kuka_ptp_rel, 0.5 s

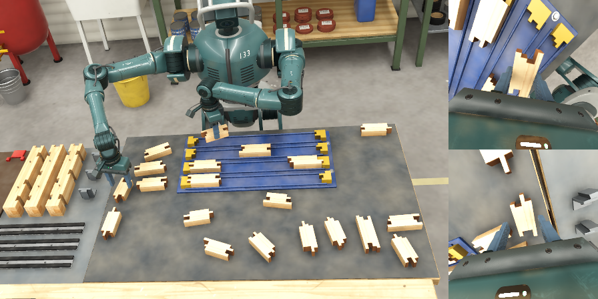R joints 109 61 -121 86 -80 75 31, 492 -404 55, 1 0 -100, -17 -99 0, 59. L joints 92 2 -88 112 -88 91 43, 276 -69 100, 0 -1 -100, -92 -39 0, 43. Torso joints 364. Base. Camera 1688 226 1332, -72 -14 -68, -8 99 -12

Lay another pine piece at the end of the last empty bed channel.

L: PTP_REL {A1 -1.46, A2 -10.36, A3 -2.55, A4 -4.63, A5 -2.28, A6 -1.58, A7 -13.54}
L: GRIP(33.7)
